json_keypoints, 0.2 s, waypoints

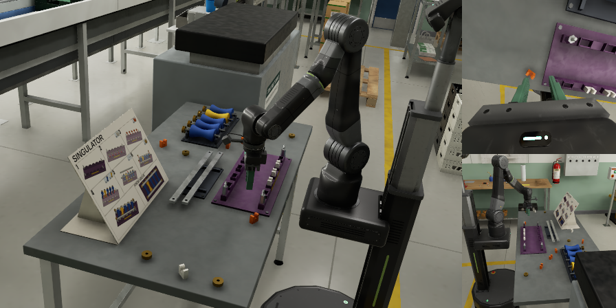R 348 209 135, -1 -1 -100, 28 -96 1, 40. Base. Camera 93 1577 916, 21 -87 -44, -96 -27 9
{"arm": {"points": [348.3, 210.5, 254.7, 339.1, 238.1, 134.4, 356.0, 180.2, 135.0]}, "base": [0.0, 0.0, 0.000]}

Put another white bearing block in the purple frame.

{"arm": {"points": [383.4, 355.6, 253.5, 368.7, 382.2, 133.6, 396.8, 328.9, 133.5]}, "base": [-0.1, 0.2, 0.000]}
